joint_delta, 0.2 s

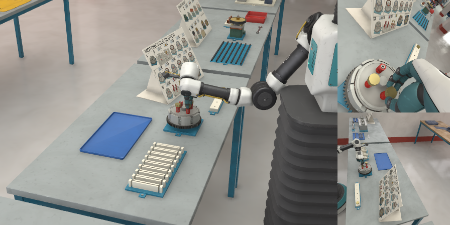R joints 30 -6 72 -43 -105 90, 501 -292 129, 1 0 -100, -12 -99 0, 16, tips 14 29 124, 24 60 125, 5 61 125, -10 42 56, -22 42 51. Torso joints 449. Base. Camera 481 1543 1054, 5 -88 -47, -100 -6 1

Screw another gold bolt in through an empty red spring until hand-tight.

R547505425521435630485t503520494i498489496m501490496r500500500l500500500 B500500500
